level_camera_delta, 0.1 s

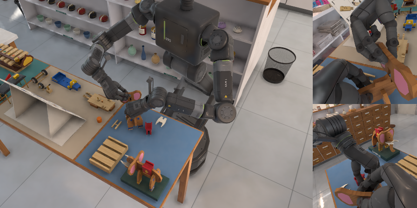R -150 984 946, 71 68 16, 19 3 -98, 4, tips 15 36 125, 24 55 126, 7 56 125, -10 42 56, -22 41 51. L -121 1051 892, -11 92 37, 98 3 22, 4, tips 16 -37 124, 24 -56 125, 7 -56 126, -10 -43 56, -22 -42 51. Base. Camera 1149, 0 74 67, 100 0 0

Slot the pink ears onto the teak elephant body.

R500507500500500500496t502519493i498490496m499493497r500500500l501499501 L501503501500500499496t500484494i498509496m499508497r500501500l500500500
